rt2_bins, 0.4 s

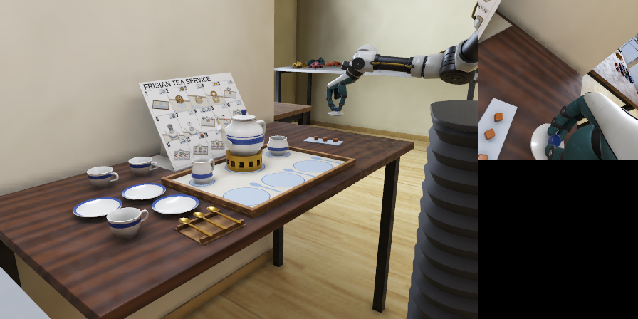R 468 -628 125, 0 -1 -100, 91 -41 0, 10, tips 15 31 124, 24 55 125, 6 56 125, -10 41 57, -22 41 51. Base. Camera 221 934 396, 37 -88 -30, -92 -38 -2

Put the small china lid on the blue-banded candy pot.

0 159 199 130 128 129 134 255 128 128 128 128 128 128 128 128 128 127 129 127 128 128 128 128 128 128
